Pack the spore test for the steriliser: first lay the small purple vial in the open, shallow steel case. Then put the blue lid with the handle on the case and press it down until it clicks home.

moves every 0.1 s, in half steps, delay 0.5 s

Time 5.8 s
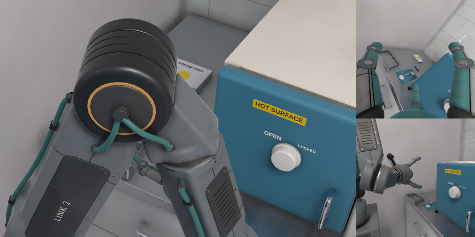C541 R502668433472507596595493529142t500418647i571541647m429541647e488592375

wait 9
R503500503498500499500t500501500i499500500m501500500
R516500512491498495500t500512500i490494500m510494500
R533500523485496490500
R539502537476494485500t500511499i491495499m509495499
R538504544470494479500t500507499i491495499m509495499
R526508549466494475500t500506500i490495500m510495500
R511512552463494473500t500505500i490494500m510494500
R491516553460494473500t500506500i489494500m511494500
R474518554460494473500t500507500i490494500m510494500
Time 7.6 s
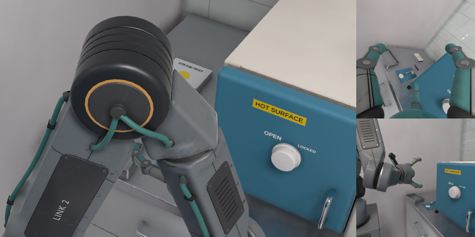C541 R505668436470513595595491531126t500429647i561535647m439535647e486591377

R458522557461492471500t500508500i490494500m510494500
R449526559463492473500t500508500i490494496m510494496
R441532565463490473500t500508500i490494493m510494493
R439536569463490473500t500509500i492496493m508496493
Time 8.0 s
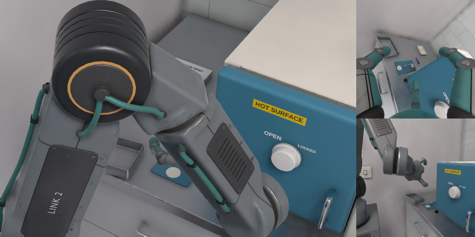C541 R509671443469535589592485538104t500437647i551529647m449529647e477588381

R443538578464488471500t500510499i495497494m505497494
R449540586464488471500t500512494
R460544595464488471500t500511492i500499500m500499500
R472546605464488471500t500508500i491495496m509495496
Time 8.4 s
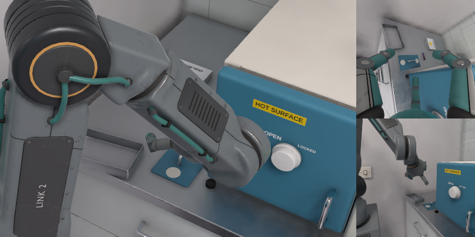C541 R502676453473558577587481546079t500446646i538522645m462522645e465586383

R492550615467486471500t500499501i500500499m500500499
R511552621468486472500t500502497i499500500m501500500
R532552621471486475500t500508494i493496497m507496497
R548552619473486476500t500501496i502501500m498501500
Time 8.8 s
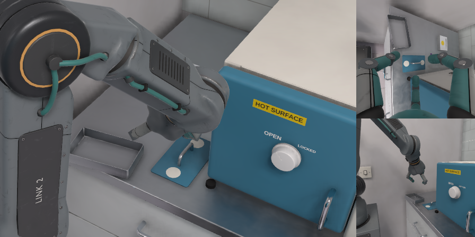C541 R494682463477575562581479555061t500457645i531518638m469518638e462586385

R563550613474486478500t500498498i503502500m497502500
R571550607476486479500
R580550599479486482500
R583552591480486483500
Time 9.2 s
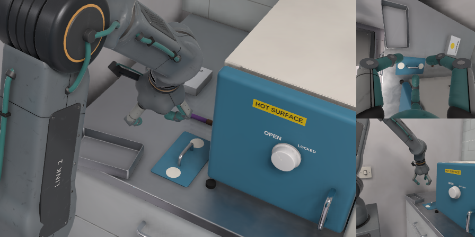C541 R492692483488590542571479567053t500464640i529517637m471517637e468591405

R578552578483486483500
R568550565483486483500
R550546546486486485500
R535540530489488488500
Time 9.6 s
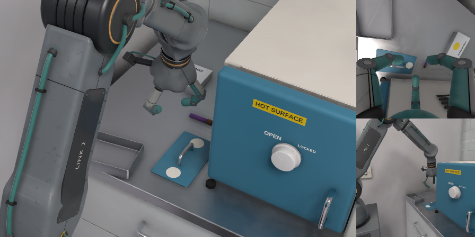C541 R502701502496596527563482576055t500464637i530518637m470518637e476602426

R519528514494492492500
hold
hold
hold
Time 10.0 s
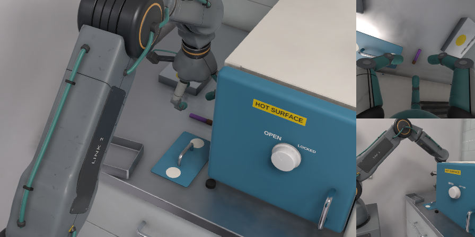C541 R515710515503599516554485583056t500464637i531518637m469518637e483616441

hold
hold
hold
R500496497
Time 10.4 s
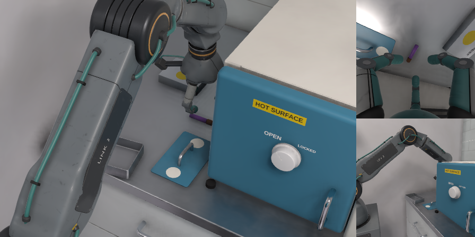C541 R518714517506599512550486585056t500464637i531518637m469518637e484620445

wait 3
R501524496498498499500t500503498i495497496m505497496
R503548497498496499500t500507498i497498499m503498499
R504568498t500512494i486492494m514492494
R504568501500496500500t500509497i497498498m503498498
R503556503
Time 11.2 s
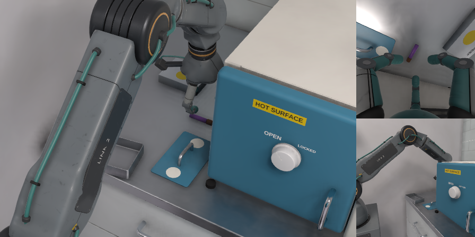C541 R518714517507599512550486585056t500464637i531518637m469518637e484620444

R503540503t500496502i495497497m505497497
R502522501t500504498i482490489m518490489
Rt500501500i498499501m502499501
hold
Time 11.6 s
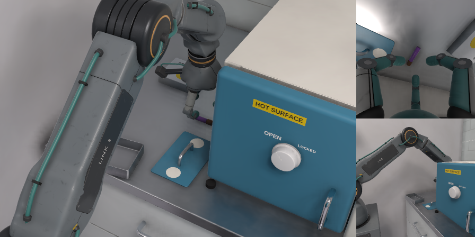C541 R519722517507599512548486586038t500473633i523514633m477514633e485623447

Ri509505506m491505506
hold
hold
Rt500507500i496497500m504497500
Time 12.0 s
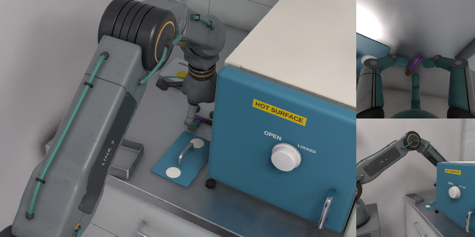C541 R519728518507599512548487587029t500474633i517510629m482510629e486626449

Ri496497500m504497500
Ri496497500m504497500
Rt500504500i495498500m505498500
Rt500503500i495498500m505498500
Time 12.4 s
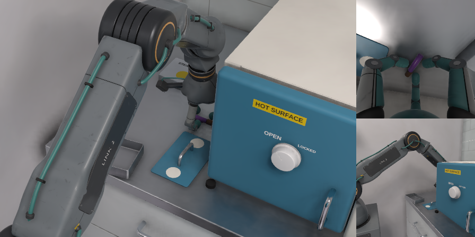C541 R519729518507599512548486587032t500476633i521512633m479512633e486626449

Rt500503500i495498500m505498500
Ri496497500m504497500
Rt500499500i496497500m504497500
Ri495496499m505497499
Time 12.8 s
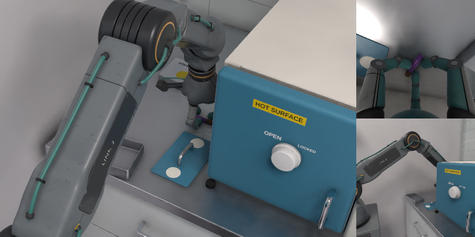C541 R519729518507599512548486587021t500483633i516509633m484509633e486626449

Rt500499499i495496499m505497499
Ri495496499m505497499
Ri495496499m504497499
Rm504496499
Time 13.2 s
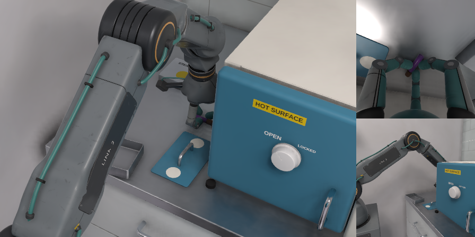C541 R519729518507599512548486587013t500484633i512508634m488507633e486626449

Rt500503499i498498498m502498498
Rt500505497i496497495m504497496
hold
R501494498t500506497i495496496m505496496
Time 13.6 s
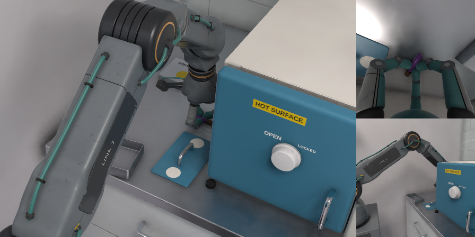C541 R519729518507599512548486587008t500482633i507505633m493505633e486626449

R501488498
R501478498
R500470497
R494462495503498503500
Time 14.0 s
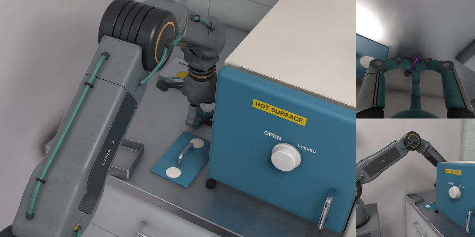C541 R519729518507599512548486587007t500483633i507505633m493505633e486626449

R482460487505494507500
R463466473506492511500
R438474456505492512500
R414484441504492511500
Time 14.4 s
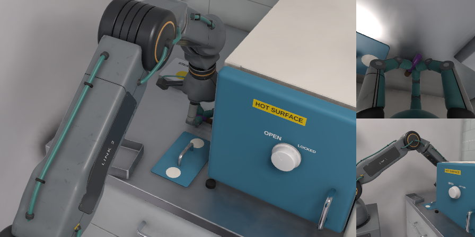C541 R519726518507599512548486587007t500483633i507505633m493505633e486625448

R393490431502490510500
R383494424498490509500
R377494422495490506500
R376492423492492503500
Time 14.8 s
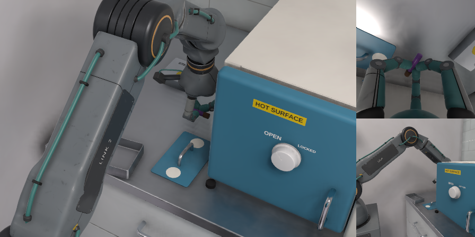C541 R514721515502599515545486588007t500483633i507505633m493505633e484619444

R374488425492492501500
R379488429489490498500
R389486435484490497500
R410490448483490495500
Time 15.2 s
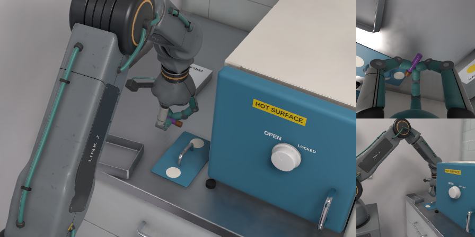C541 R496720503497599515541488590007t500483633i507505633m493505633e475609436

R437494466481492494500
R462500480486494495500
R482500490490496496500
hold
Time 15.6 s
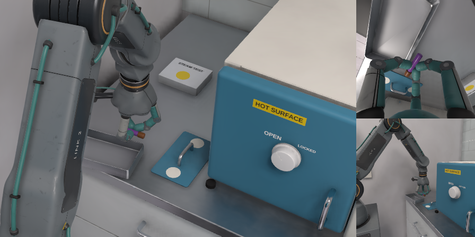C541 R475718491497600509536493593007t500483633i507505633m493505633e464602430

hold
hold
hold
hold
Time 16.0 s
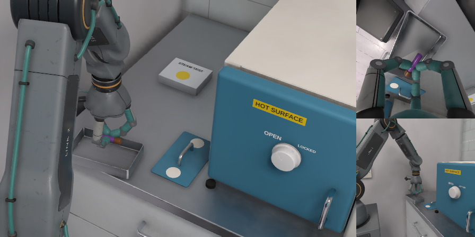C541 R467718487500600500532500595007t500483633i507505633m493505633e459601430

hold
R503500500
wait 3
R498512499502502501500
R496528499
R494542498
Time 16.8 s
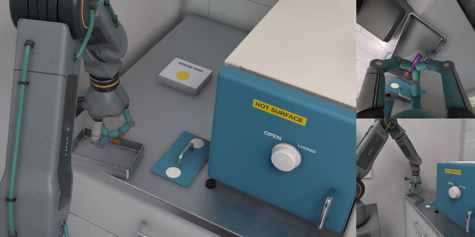C541 R467718486500600500532500595007t500483633i507505633m493505633e459601430

R497546497500502500500
R498540499
R501530498
R501516498
hold
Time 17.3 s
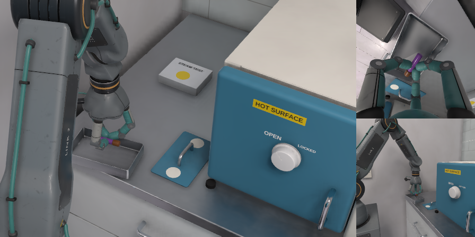C541 R467721487500600500533500594007t500483633i507505633m493505633e459602432

hold
hold
Rt500505498i495496496
Rt500504498i498498497m501498497
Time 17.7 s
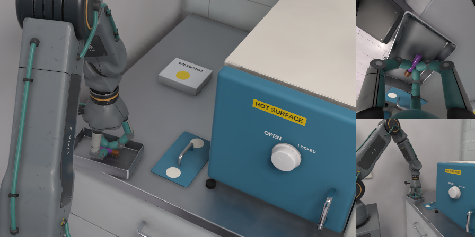C541 R466727487500600500533500594007t500483633i507505633m493505633e460605436

Rt500501500i504501499m496501499
Rt500499500i508503500m492503500
Ri509503500m491503500
Ri508503500m492503500
Ri503502500m497502500
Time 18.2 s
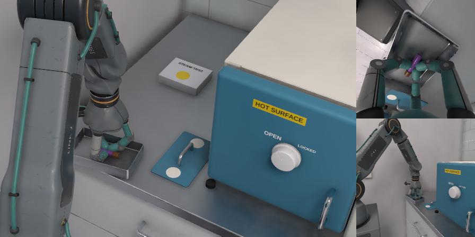C541 R466728486500600500533500594007t500483633i507505633m493505633e460605436

hold
Ri499500500m501500500
hold
hold
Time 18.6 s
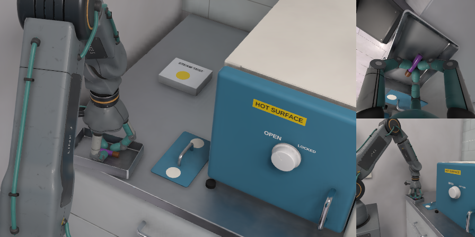C541 R466728486500600500533500594015t500483633i513507633m487507632e460605436

R501488498
R501476498
R501462498
R501454498
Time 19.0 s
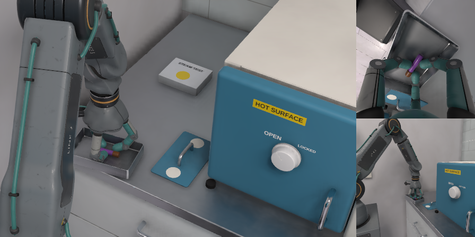C541 R466728486500600500533500594020t500482633i516509633m484509632e460605436

R501456498506508500500
R505466497510516501500
R514474493516524500500
R524478491518532500500
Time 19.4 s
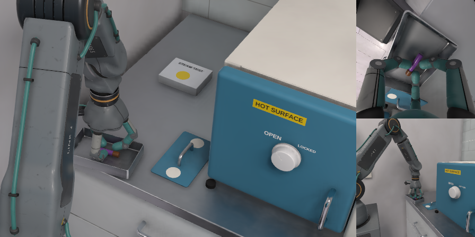C541 R466726486500600500533500594020t500482633i515509632m485509632e460604434

R536480489520538499500
R547484488521542497500
R556486488520544496500
R562490487519546493500
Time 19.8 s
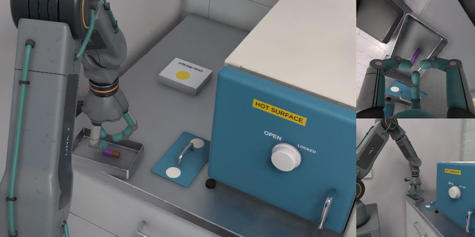C541 R467719486500600503538497592020t500482633i515509632m485509632e459600429

R565490490518548492500
R566492491516548490500
R563492494512548489500
R561492495512548489500
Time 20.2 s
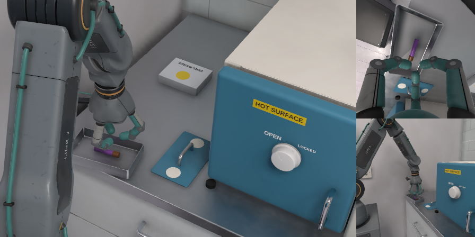C541 R473717485503599514557487581020t500482633i515509632m485509632e461597423

R555492498511548488500
R551492499509550487500
R546492503508550485500
R543492506505550486500
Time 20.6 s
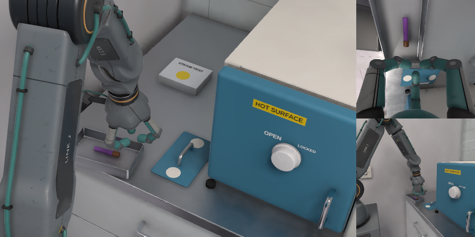C541 R484715484512597522576477561020t500482633i515509632m485509632e463595419

R537490506505550486500
R533492508505550486500
R527494508503550484500
R525494508500550484500
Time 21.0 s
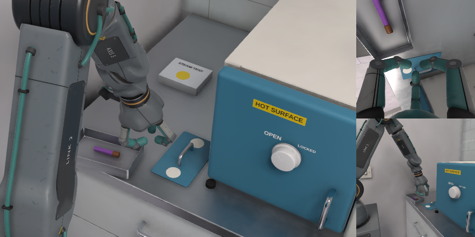C541 R493714484524594522587469537020t500482633i515509632m485509632e464596420

R520496507499548486500
R516498506499548486500
R513502506498548485500
R513504506498548485500
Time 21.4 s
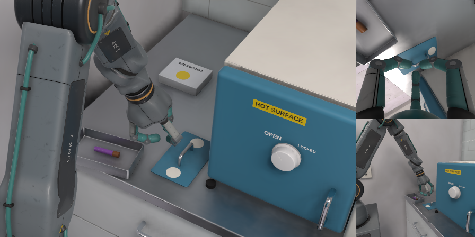C541 R499713484537592515592461511020t500482633i515509632m485509632e463598424

R512508505496544486500
R511508502495540488500
R508508499495534490500
R506508500497526492500
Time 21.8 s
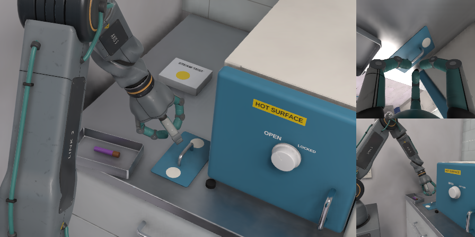C541 R503712485547588503587454485020t500482633i515509632m485509632e463602430

R504506498498516496500
R503502500500508497500
R501500498
hold
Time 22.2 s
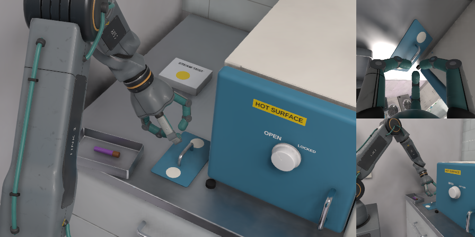C541 R505714486553584488577447466020t500482633i515509632m485509632e462607438

hold
R508510494t500495500i505502500m496502500
R518522492
R526534488i504502500
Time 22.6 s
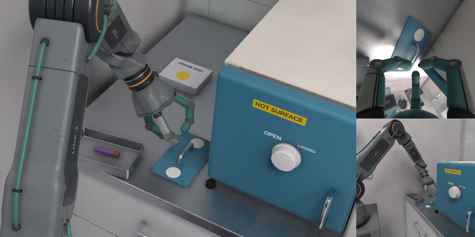C541 R506715486554583483573444459020t500482633i515509632m485509632e463609440

R529540488
R526536488
R521528492
R512514495500500500500
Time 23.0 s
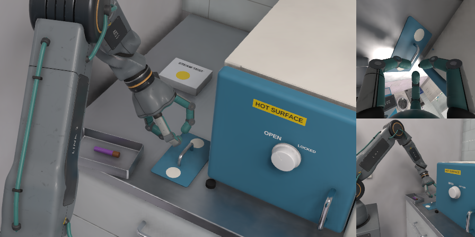C541 R507716485554582482572444459026t500479633i518510632m482510632e463610441

hold
R503502497
hold
hold
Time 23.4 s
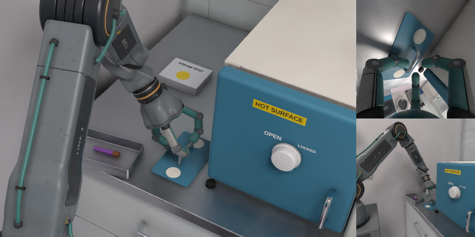C541 R511722484554582482572444459029t500477633i520511633m481511632e466612443

hold
hold
Rt500506500i496498500m504498500
hold
